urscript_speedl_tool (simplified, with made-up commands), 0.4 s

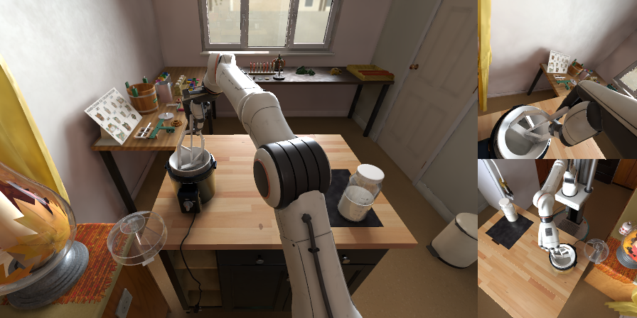R -169 428 737, -8 100 0, -64 -5 77, 0, tips 22 52 176, 23 77 178, 9 62 91, -14 58 82, -31 59 74. Base. Head 0 38. Camera 1663, 0 62 79, 100 0 0

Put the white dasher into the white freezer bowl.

speedl(in_tool([0.020, -0.001, -0.014, 0.00, -0.19, -0.01]), a=5)
rq_move(255)
set_thumb([0.000, 0.000, 0.000])
set_index([0.000, 0.000, 0.000])
set_middle([0.000, 0.002, -0.003])
set_ring([-0.001, 0.003, -0.003])
set_little([0.000, 0.000, 0.000])
set_base([0.000, 0.000, 0.000])
set_head([0.00, 0.00])
